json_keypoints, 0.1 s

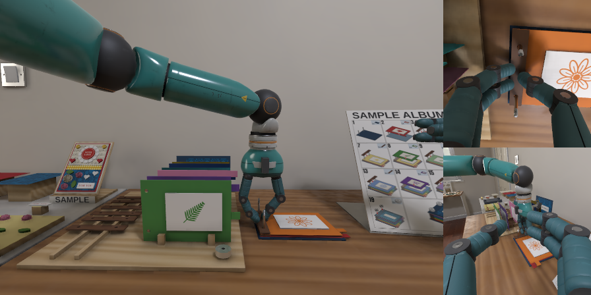R 632 -17 213, -21 98 0, 98 21 0, 26, tips 0 -22 145, 12 21 146, -12 21 147. L 605 255 28, 3 3 -100, 56 -83 -1, 3, tips 0 9 145, 12 -11 147, -12 -11 146. Base. Head 36 4. Camera 172 53 212, 81 58 -8, 58 -81 0
{"right": {"points": [657.5, -133.8, 212.2, 609.8, -21.4, 212.5, 654.4, -11.7, 212.7], "thumb": [0.0, -22.0, 145.4], "index": [11.5, 20.7, 146.1], "middle": [-11.5, 20.9, 146.6]}, "left": {"points": [601.9, 252.3, 147.8, 611.6, 246.0, 27.8, 598.7, 265.0, 27.9], "thumb": [0.0, 9.3, 145.1], "index": [11.5, -10.5, 147.0], "middle": [-11.5, -11.1, 146.2]}, "base": [0.0, 0.0, 0.000], "head": [0.620, 0.077]}

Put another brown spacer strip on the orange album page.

{"right": {"points": [657.5, -133.8, 212.2, 609.7, -21.4, 212.5, 654.5, -11.7, 212.6], "thumb": [0.0, -21.6, 145.6], "index": [11.5, 20.8, 146.0], "middle": [-11.5, 21.0, 146.6]}, "left": {"points": [601.9, 252.4, 148.0, 614.2, 242.2, 27.9, 596.1, 268.8, 28.1], "thumb": [0.0, 15.9, 145.6], "index": [11.5, -14.6, 146.2], "middle": [-11.5, -14.5, 146.6]}, "base": [0.0, -0.2, 0.000]}
